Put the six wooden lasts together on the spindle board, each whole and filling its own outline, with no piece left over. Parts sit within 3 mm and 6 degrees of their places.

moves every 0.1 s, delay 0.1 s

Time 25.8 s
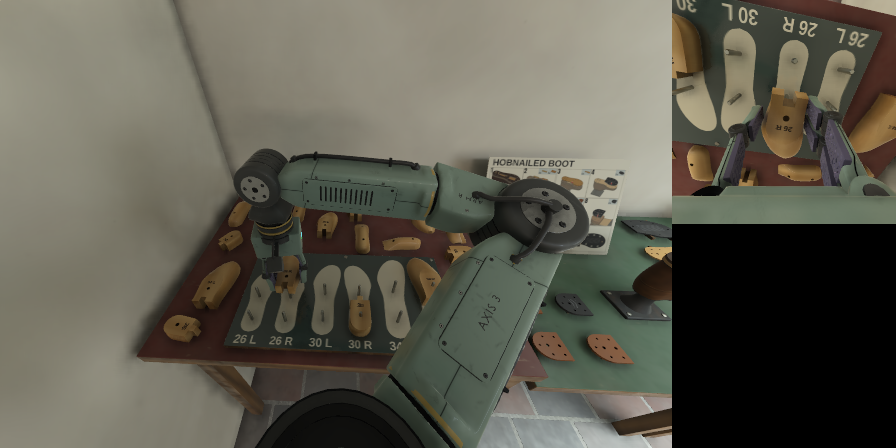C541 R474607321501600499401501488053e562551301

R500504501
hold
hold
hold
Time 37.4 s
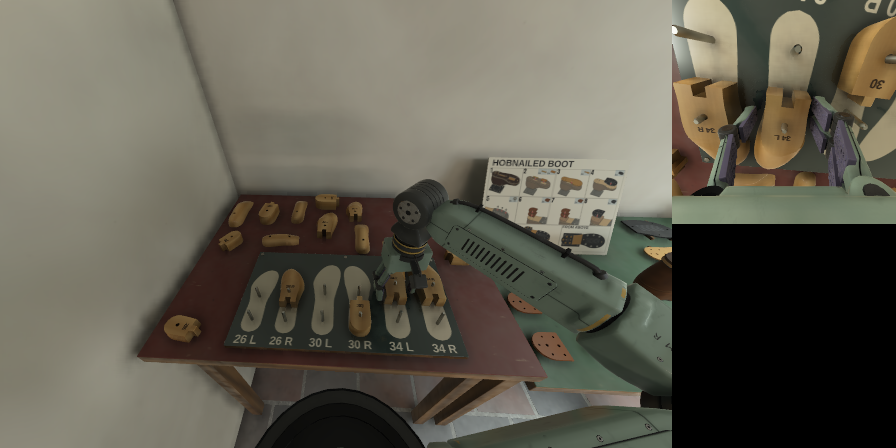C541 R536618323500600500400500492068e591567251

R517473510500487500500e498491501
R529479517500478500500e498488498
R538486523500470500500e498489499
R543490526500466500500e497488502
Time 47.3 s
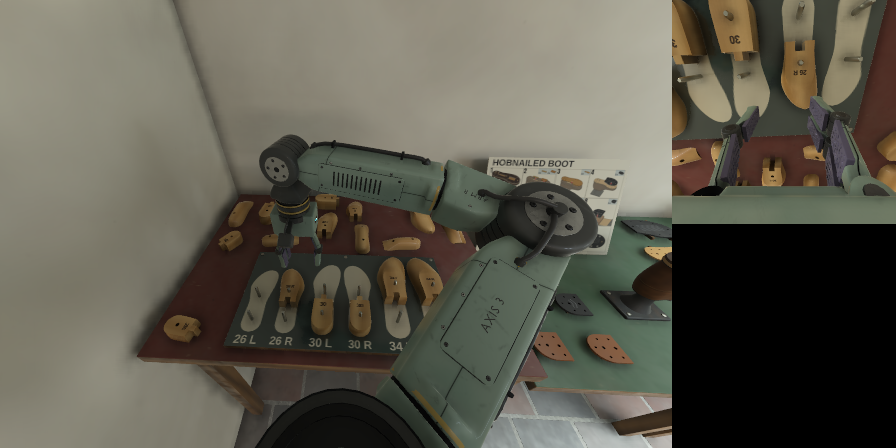C541 R479605337500600499401500511063e561551302

R468498561501502500500e455501533
R467499561501502500500
R468500560502502500500
R469502560502502500500
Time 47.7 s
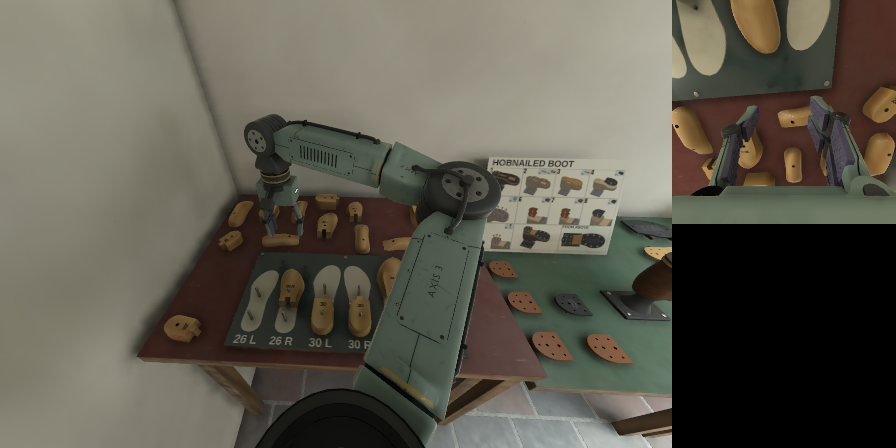C541 R466604362500600498401501514063e542552316

R469503560502502501500e444507522
R470505557
R471506555502502500500e434508515
R475509548e435510510
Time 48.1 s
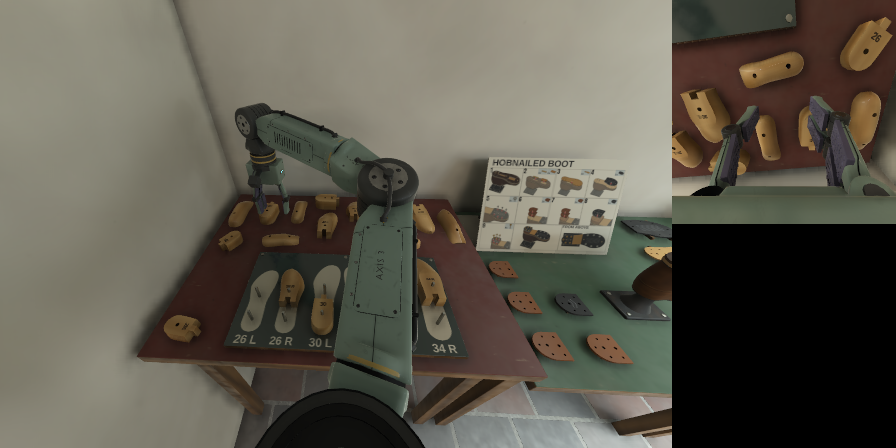C541 R451605389500600498401500516063e511557327

R478510542502502500500e435512505
R485512530
R491514517
R498512508
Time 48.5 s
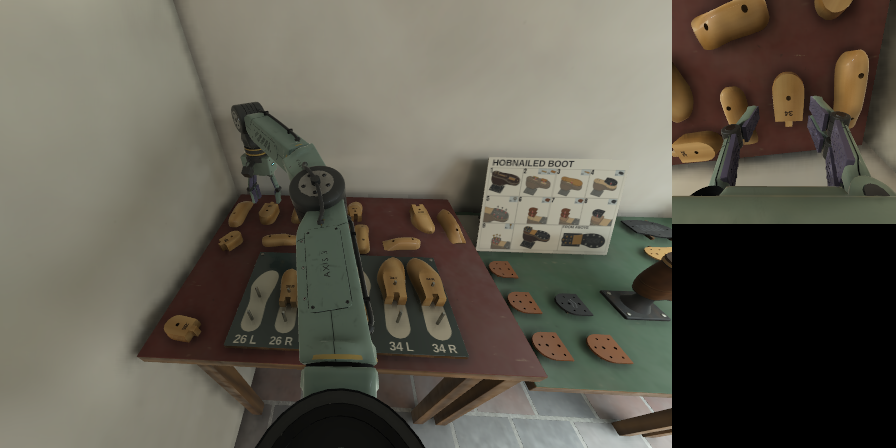C541 R443608403500600499402500519063e492561328

R500508504
R500504502
R500502500
hold
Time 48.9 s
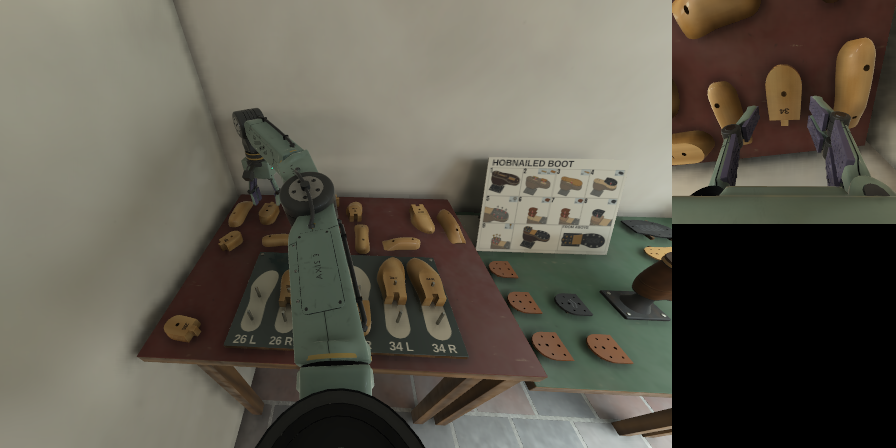C541 R443612405500600500402500519063e490563328

hold
R500501500
R500506500
R500512499
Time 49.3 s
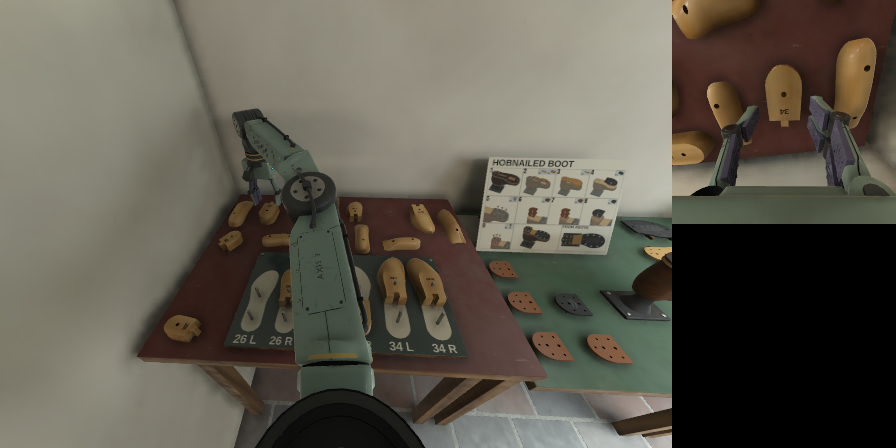C541 R443612405500600500402500519063e491563329

R500520499
R500523500
R500521500
R500515500
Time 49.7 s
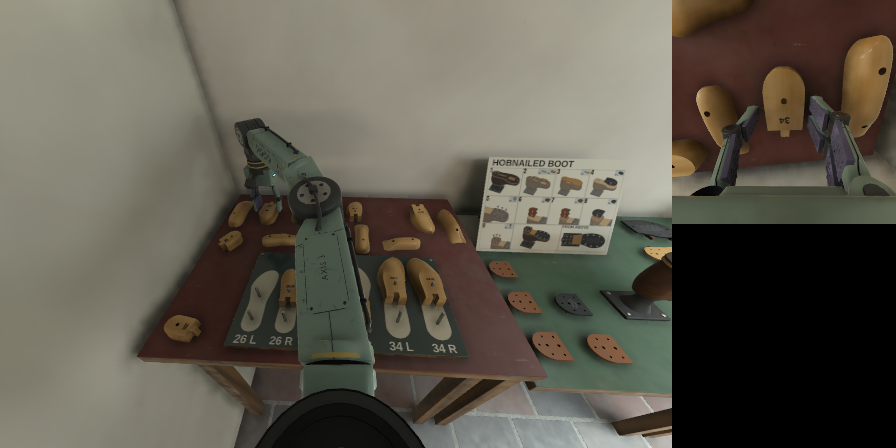C541 R443619404500600500402500518063e493566329

R500508500
hold
hold
hold
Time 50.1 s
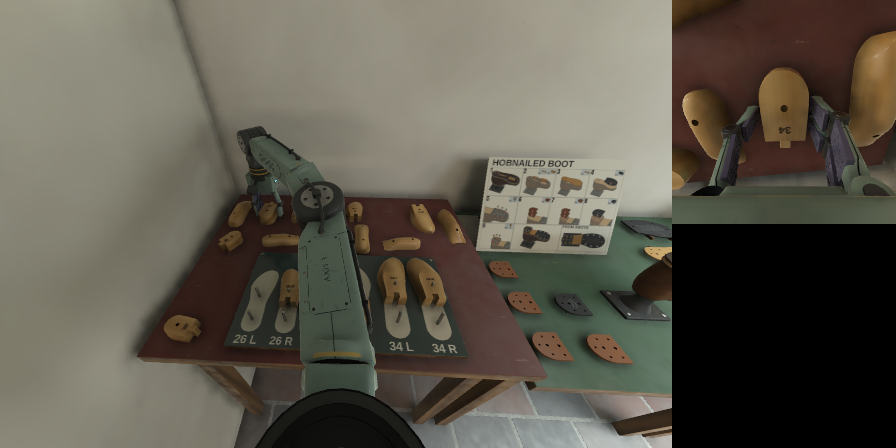C541 R443624404500600500402500519063e494569330

R500500500500500500460
R500500500500500500460
R500500500500500500460
R500500500500500500460
R500500500500500500460
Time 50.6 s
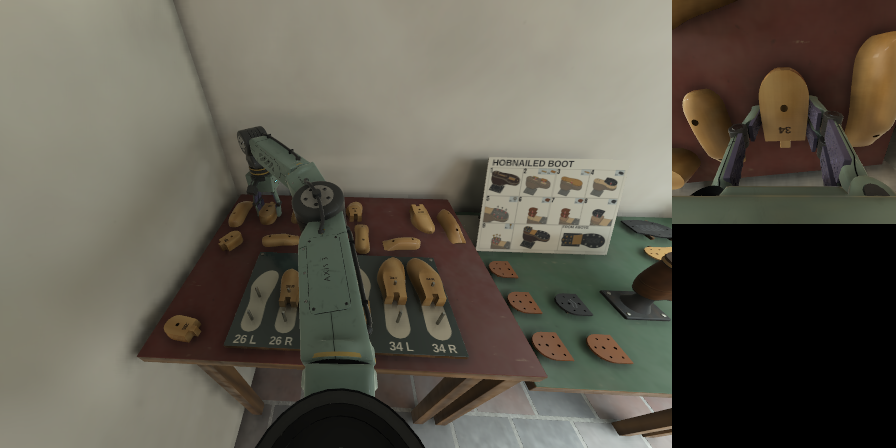C541 R443624404500600500402500519051e494569330

R500500500500500500490
R500500500500500500490
R500500500500500500490
R500496500
R500489500
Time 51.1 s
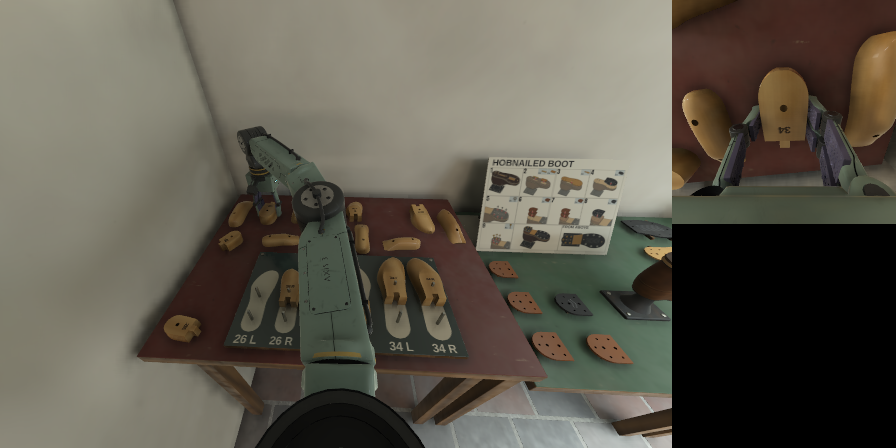C541 R443624404500600500402500519051e494569330

R501479499
R502471497e498483498
R510469490e516477498
R522474478500499500500e545478497
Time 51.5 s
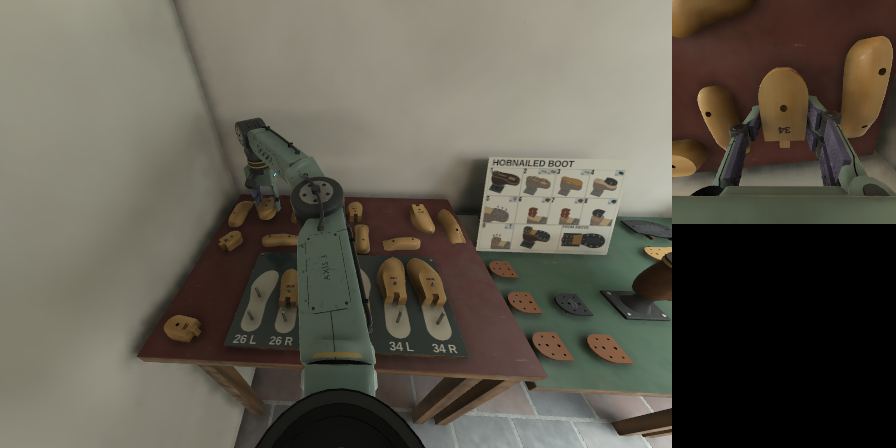C541 R443616404500600500402500519051e493565329

R535481465e569480494
R543486457499499500500e575483487
R547488452498499500500e574484480
R548490451498498500500e569486475
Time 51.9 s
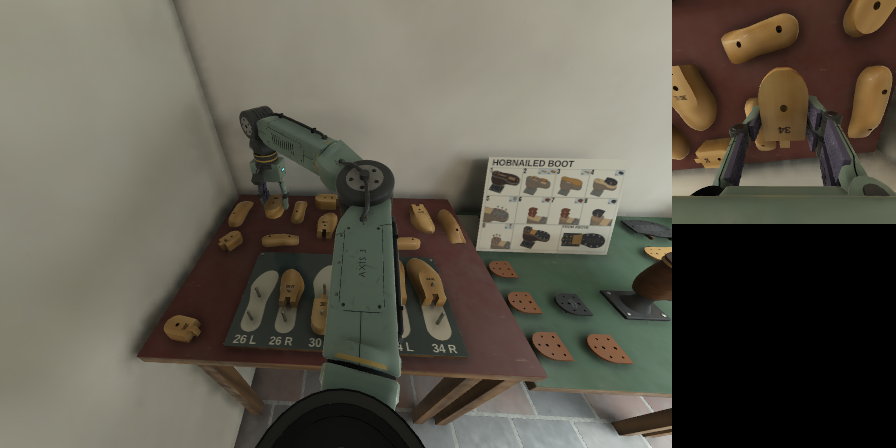C541 R455608392500600501402500517051e517556326

R548490451e563488471
R547492452498499500500e558490467
R549493451499498500500e557492462
R549494450e553494459
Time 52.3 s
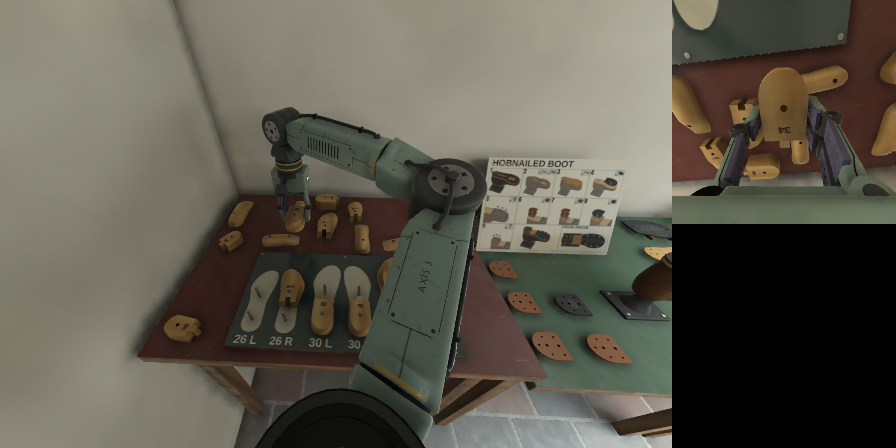C541 R475604372500600501401500515051e544551314

R548495450498498500500e549496456
R547495452e545498453
R548496451499499500500e543501449
R549496451499499500500e541504445
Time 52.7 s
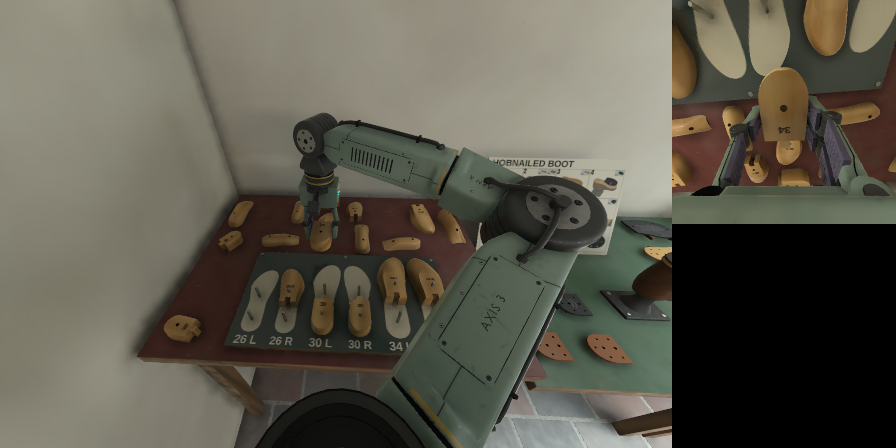C541 R494601352500600501401500513051e565548296

R549497451499498500500e537507442
R548499451e533511439
R548500451499498500500e529514436
R548501451e524517433
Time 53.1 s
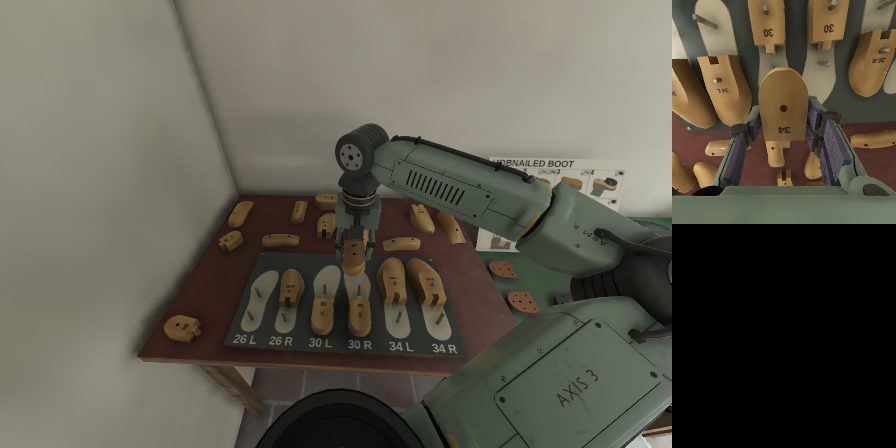C541 R514601332500600501401500511051e581551272

R545504454499498500500e518519436
R537508462e511517444
R527511473e503503454
R515514485e499495471
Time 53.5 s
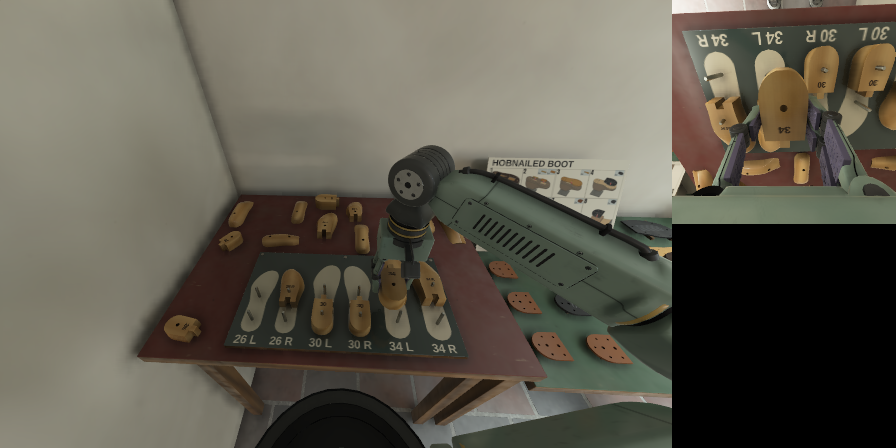C541 R533603313499600500400499508051e589559241

R505512495e499495488
R501508499
R500504500
hold
